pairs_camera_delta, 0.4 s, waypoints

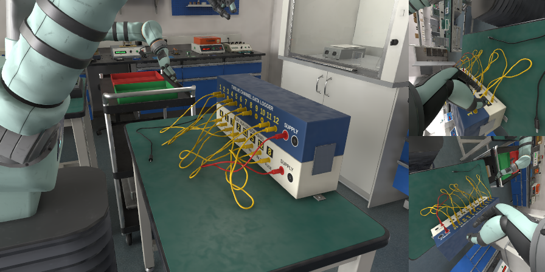R 53 -267 639, 56 82 12, -30 6 95, 9, tips 13 24 104, 13 54 105, 6 37 62. L -115 -223 1155, 51 70 50, -15 -50 85, 10, tips 13 -23 104, 12 -56 106, 5 -37 62. Base. Camera 458, -1 -92 -39

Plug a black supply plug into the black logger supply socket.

R: position x=+0 y=+0 z=+0 grip=-1 thumb thumb_x=+0 thumb_y=+0 thumb_z=+0 index index_x=+0 index_y=+0 index_z=+0 middle middle_x=+0 middle_y=+0 middle_z=+0 | L: position x=+65 y=+82 z=+121 rotation rx=-4.8 ry=-21.5 rz=-11.1 grip=-1 thumb thumb_x=+0 thumb_y=-1 thumb_z=+1 index index_x=+0 index_y=+0 index_z=+0 middle middle_x=+0 middle_y=+0 middle_z=+0 | base forward=+0 left=+0 turn_left=+0.0
